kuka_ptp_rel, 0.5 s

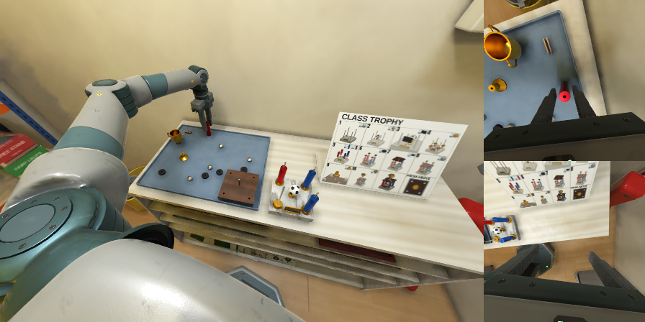R joints 118 59 -93 106 -70 106 -131, 528 -371 356, 0 0 -100, 0 -100 0, 128. L joints 84 56 -90 67 -91 84 -72, 675 540 69, -1 0 -100, 99 10 -1, 42. Torso joints 683. Head 28 49. Camera 125 37 605, 58 31 -75, 47 -88 0

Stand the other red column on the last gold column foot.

L: PTP_REL {A1 -0.14, A2 0.07, A3 0.08, A4 -0.03, A5 0.16, A6 -0.19, A7 -0.13}
